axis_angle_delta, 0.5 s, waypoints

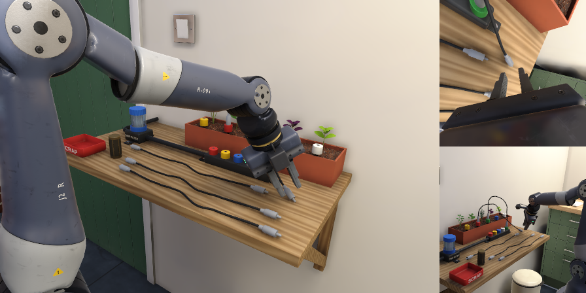R 494 -177 897, 39 -30 -87, 61 -62 49, 27. Base. Camera -72 -377 1210, 77 52 -37, 57 -82 4

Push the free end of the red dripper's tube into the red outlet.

position: 0.7 0.8 -0.8; rotation: -0.85 0.31 -0.42 11.7
